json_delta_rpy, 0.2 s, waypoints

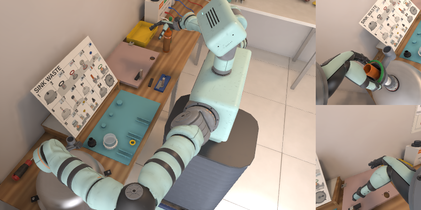R 421 -403 1058, 52 63 -58, 77 -64 0, 81, tips 13 -10 103, 18 89 104, 3 90 105. L 466 422 1040, -3 -9 -100, -94 34 -1, 64, tips 13 0 104, 20 -77 105, 5 -77 105. Base. Camera 30 681 1839, 19 -61 -77, -93 -37 6

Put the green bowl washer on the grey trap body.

{"right": {"thumb": {"thumb_x": -0.1, "thumb_y": 0.1, "thumb_z": 0.0}, "index": {"index_x": 0.0, "index_y": -0.1, "index_z": 0.0}}, "left": {"position": {"x": -0.6, "y": -0.4, "z": -2.6}, "rotation": {"roll": 1.3, "pitch": -0.4, "yaw": 0.0}, "grip": 0.61, "thumb": {"thumb_x": 0.0, "thumb_y": -9.8, "thumb_z": 0.4}, "index": {"index_x": 0.2, "index_y": 4.7, "index_z": 0.7}, "middle": {"middle_x": 0.1, "middle_y": 4.3, "middle_z": -0.2}}, "base": {"forward": 0.0, "left": 0.1, "turn_left": 0.0}}
